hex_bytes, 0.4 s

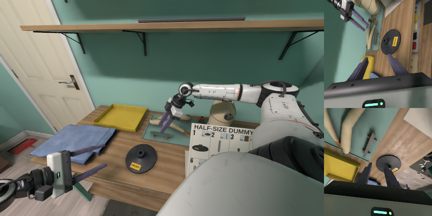R -2 434 462, -45 89 -2, 15 5 -99, 46. L -266 441 285, 52 46 72, 15 78 -60, 75. Base. Head -47 33. Camera 594, 0 55 84, 100 0 0

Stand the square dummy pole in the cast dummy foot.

A8962BA49913757B12A446968D9A7BA8095267E699800800800800800
